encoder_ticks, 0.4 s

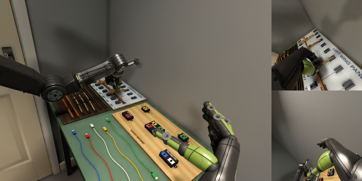R joints 2 24 34 118 -74 61 -150, 417 -277 287, 19 98 7, 94 -20 26, 96, tips 15 -12 123, 21 106 124, 4 106 125, -13 107 122, -28 104 102. L joints 48 4 -13 64 -23 -101 86, 626 283 30, 15 -5 -99, -13 -99 3, 1, tips 16 -39 124, 22 -56 124, 5 -55 123, -10 -40 66, -21 -39 59. Torso joints 452. Base. Camera 174 -407 484, 57 67 -49, 79 -61 9
2069,2321,2431,3391,1210,2742,341,96,15,-12,123,21,106,124,4,106,125,-13,107,122,-28,104,102,2595,2096,1897,2771,1785,900,3028,1,16,-39,124,22,-56,124,5,-55,123,-10,-40,66,-21,-39,59,452,0,0,2048

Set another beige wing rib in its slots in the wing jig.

2069,2319,2431,3391,1210,2743,338,96,15,-12,123,21,106,124,4,106,125,-13,107,122,-28,104,102,2570,2113,1882,2804,1804,912,3047,0,16,-43,123,22,-55,123,5,-53,122,-10,-40,65,-21,-39,59,453,0,0,2048
